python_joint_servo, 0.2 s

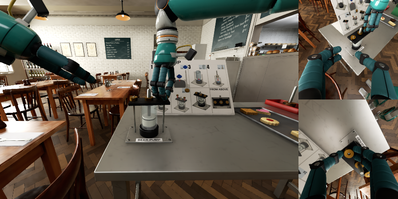R joints 95 31 -67 67 -91 95 90, 544 -51 995, 0 0 -100, -82 58 0, 24, tips 0 -21 146, 12 19 146, -12 20 146. L joints 42 70 -22 131 -111 57 -68, 465 154 1057, 58 -55 -60, -68 -73 1, 33, tips 0 26 145, 12 -25 146, -12 -24 146. Torso joints 483. Base. Head 0 17. Camera 202 0 1084, 95 0 -30, 0 -100 0
right.servo_j([1.653, 0.550, -1.178, 1.174, -1.592, 1.661, 1.575])
right.gripper.move(0.024)
right.move_thumb(0.000, -0.021, 0.146)
right.move_index(0.012, 0.019, 0.146)
right.move_middle(-0.012, 0.020, 0.146)
left.servo_j([0.740, 1.226, -0.390, 2.285, -1.942, 0.993, -1.189])
left.gripper.move(0.033)
left.move_thumb(0.000, 0.026, 0.145)
left.move_index(0.012, -0.025, 0.146)
left.move_middle(-0.012, -0.024, 0.146)
torso.move(0.483)
base.move(0.000, 0.000, 0.000)
head.move(-0.001, 0.301)

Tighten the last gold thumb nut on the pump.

right.servo_j([1.661, 0.549, -1.182, 1.171, -1.585, 1.661, 1.061])
right.gripper.move(0.026)
right.move_thumb(0.000, -0.022, 0.146)
right.move_index(0.012, 0.020, 0.146)
